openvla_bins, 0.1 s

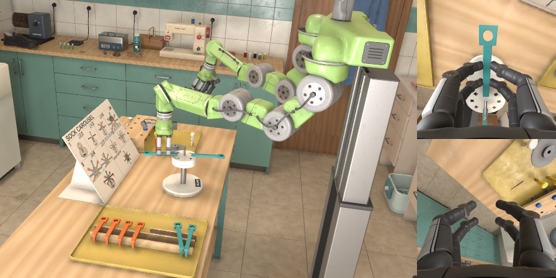R -35 -230 2174, -26 77 58, -74 23 -63, 34, tips 18 -25 146, 18 24 146, -18 25 146, -18 -24 147. L -179 55 1715, -6 90 42, -9 -43 90, 7, tips 19 12 145, 18 -11 146, -18 -12 146, -18 11 146. Base. Camera 1809, 7 -90 -43

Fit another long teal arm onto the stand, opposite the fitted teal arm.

128 128 128 128 128 128 69 128 128 128 128 128 128 128 128 128 128 128 128 128 128 128 128 128 128 0 128 128 128 128 128 128 128 128 128 128 128 128 128 128 128
